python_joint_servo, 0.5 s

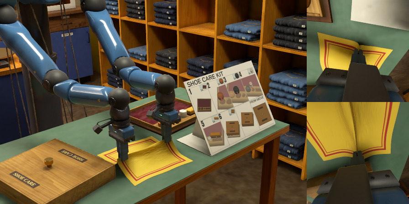R joints -14 46 51 0 -95 -76, 672 -70 48, 1 0 -100, 100 -1 1, 3. L joints -8 43 56 0 -98 97, 673 138 49, 2 0 -100, 100 -1 2, 3. Torso joints 657. Base. Camera 1750 -800 767, -72 59 -37, 64 77 -3
right.servo_j([-0.243, 0.799, 0.882, -0.004, -1.665, -1.319])
right.gripper.move(0.003)
left.servo_j([-0.131, 0.751, 0.977, -0.002, -1.711, 1.687])
left.gripper.move(0.003)
torso.move(0.657)
base.move(0.000, 0.000, 0.000)

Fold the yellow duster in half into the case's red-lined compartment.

right.servo_j([-0.280, 0.604, 1.547, -0.093, -1.850, -1.321])
right.gripper.move(0.005)
left.servo_j([-0.156, 0.573, 1.606, -0.049, -1.871, 1.691])
left.gripper.move(0.005)
